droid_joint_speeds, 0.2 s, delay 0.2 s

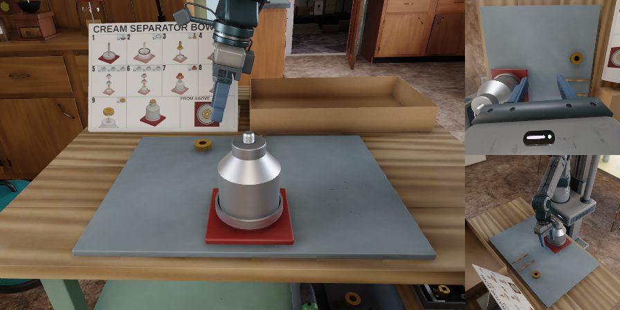R joints -45 31 -15 85 23 61 106, 512 371 163, -3 24 -97, 100 10 -1, 60. Torso joints 459. Base. Camera -69 308 393, 87 6 -50, 5 -100 -3

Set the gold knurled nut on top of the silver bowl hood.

[0.02, 0.78, -0.03, -1.09, -0.30, 0.43, -0.14, 0.46, 0.000, 0.000, 0.000, 0.00]
